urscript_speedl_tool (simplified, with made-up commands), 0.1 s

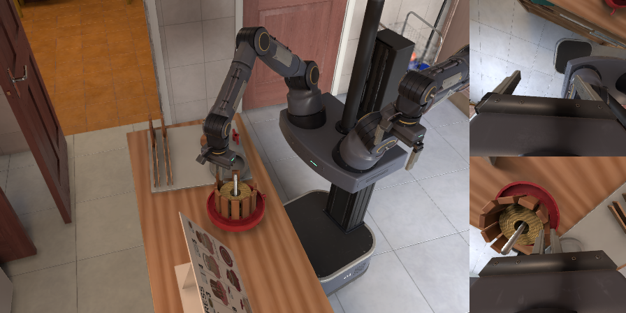R -60 1071 1015, 0 100 0, -86 0 52, 10. L 446 829 872, -1 100 0, -52 0 86, 110. Base. Camera 1233, 0 69 72, 100 0 0

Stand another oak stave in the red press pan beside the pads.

right: speedl(in_tool([0.008, -0.001, 0.019, 0.00, 0.00, 0.00]), a=5)
right: rq_move(255)
left: speedl(in_tool([0.000, 0.003, -0.001, 0.00, 0.00, 0.00]), a=5)
left: rq_move(0)
set_base([0.000, 0.000, 0.00])
